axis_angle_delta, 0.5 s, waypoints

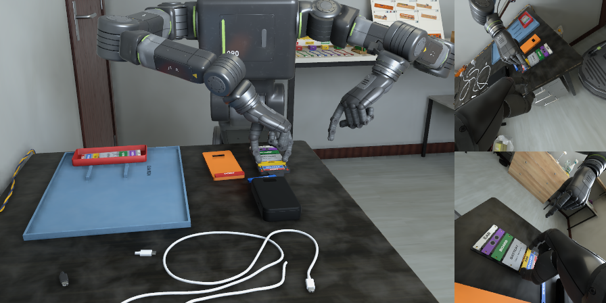R 493 66 774, 1 1 -100, -15 99 0, 29, tips 14 18 124, 16 78 125, 6 45 63, -10 42 56, -22 41 51. L 463 265 822, -3 11 -99, -29 95 11, 0, tips 33 -77 94, 28 -109 121, 6 -41 64, -10 -37 59, -22 -37 55. Base. Camera 1502 31 1161, -94 -6 -35, -6 100 -1

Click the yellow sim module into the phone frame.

right position: -0.1 0.0 -0.3; rotation: -0.68 0.72 0.11 0.5; gripper: 1.4; thumb: 0.2 1.8 -0.3; index: 0.1 -1.8 -0.3; middle: 0.0 0.0 0.0; ring: 0.0 0.0 0.0; little: 0.1 -0.1 0.1
left position: 0.1 0.0 -0.1; thumb: 0.0 0.0 0.0; index: 0.0 0.0 0.0; middle: 0.0 0.0 0.0; ring: 0.0 0.0 0.1; little: 0.0 0.0 0.0
base: 0.0 0.0 0.0
